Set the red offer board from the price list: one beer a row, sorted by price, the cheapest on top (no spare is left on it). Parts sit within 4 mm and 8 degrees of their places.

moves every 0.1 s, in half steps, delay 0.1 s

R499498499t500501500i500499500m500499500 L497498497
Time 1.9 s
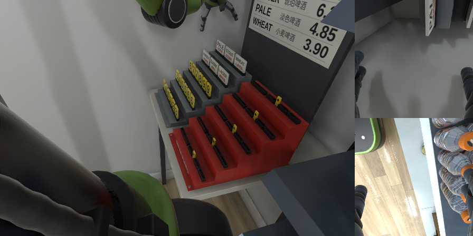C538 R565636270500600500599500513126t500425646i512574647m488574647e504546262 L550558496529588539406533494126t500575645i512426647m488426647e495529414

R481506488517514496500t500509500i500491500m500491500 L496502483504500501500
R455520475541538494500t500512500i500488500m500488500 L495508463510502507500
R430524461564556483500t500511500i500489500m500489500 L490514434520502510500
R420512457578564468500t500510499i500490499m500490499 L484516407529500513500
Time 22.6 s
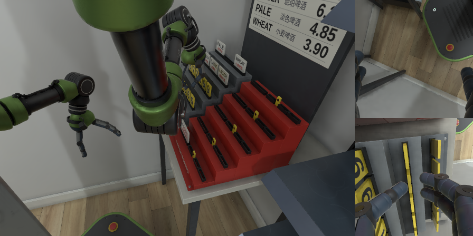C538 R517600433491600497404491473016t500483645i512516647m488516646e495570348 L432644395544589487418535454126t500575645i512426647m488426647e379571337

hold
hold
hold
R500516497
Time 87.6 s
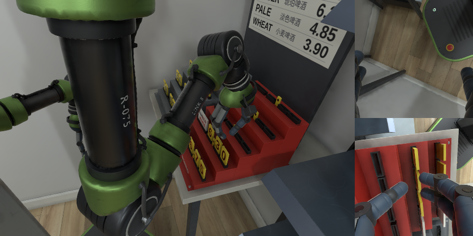C538 R541596364492599492404490476015t500483645i512516647m488516646e485578301 L432644395544589488418535454126t500575645i512426647m488426647e379571337

R514464634509500502500
R514464634509500502500
R514464634510500501500
R515464632510500501500
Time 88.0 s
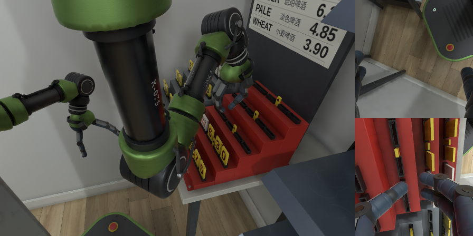C538 R543590387491600497404490475015t500483645i512516647m488516646e496578320 L432644395544589488418535454126t500575645i512426647m488426647e379571337

R515464632510498501500
R515464632510498501500
R515464632510500501500
R514464631511500502500
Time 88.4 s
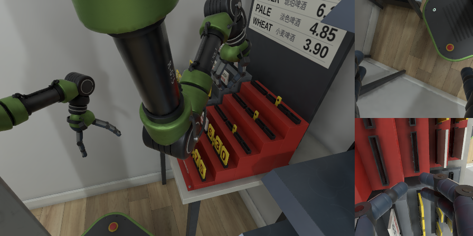C538 R546584409490599501404491474015t500483645i512516647m488516646e504573338 L432644395544589487418535454126t500575645i512426647m488426647e379571337

R512464632511500502500
R514462631510500501500
R515462632510500501500
R515462632510500501500
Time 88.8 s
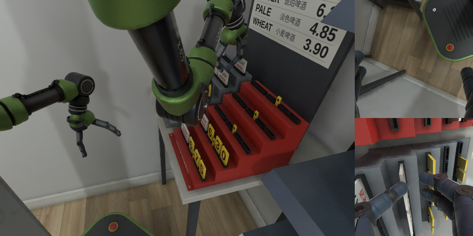C538 R548579432489599506404491474015t500483645i512516647m488516646e509565354 L432644395544589487418535454126t500575645i512426647m488426647e379571337

R515464632510500501500
R515464632510500501500
R514464631510500501500
R515464630511500499500
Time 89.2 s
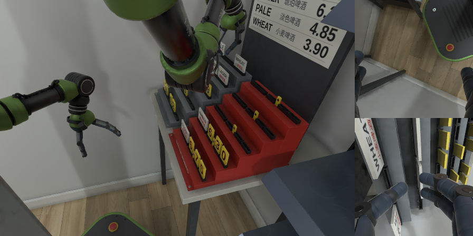C538 R550573455488599511404491473015t500483645i512516647m488516646e513552370 L432644395544589487418535454126t500575645i512426647m488426647e379571337

R513470623511500499500
R512478608510498501500
R508494583
R507514552506500500500
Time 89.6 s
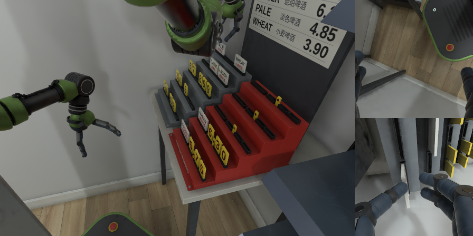C538 R552568476487598515404491472015t500483645i512516647m488516646e516535384 L432644395544589487418535454126t500575645i512426647m488426647e379571337

R504522525
hold
R501504501503500500500
R500500497
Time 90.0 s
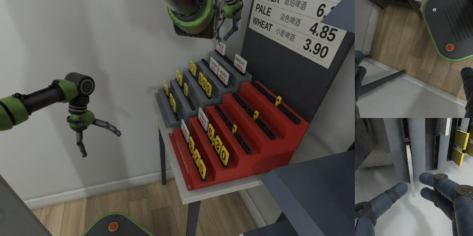C538 R553570484487598517404492472015t500483645i512516647m488516646e517528388 L432644395544589487418535454126t500575645i512426647m488426647e379571337

hold
hold
hold
hold
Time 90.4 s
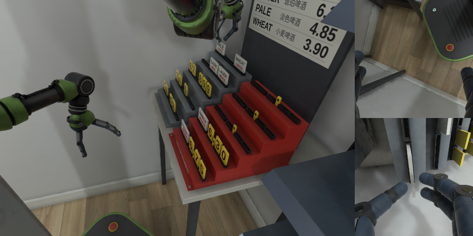C538 R553570484487598518404492472015t500483645i512516647m488516646e517529388 L432644395544589487418535454126t500575645i512426647m488426647e379571337

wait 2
R500516494
R500532494t500502500i500498500m500498500
R501542496t500503499i500497499m500498499
R503536497t500501500i500499500m500498500
R501524499t500503499i500497499m500497499
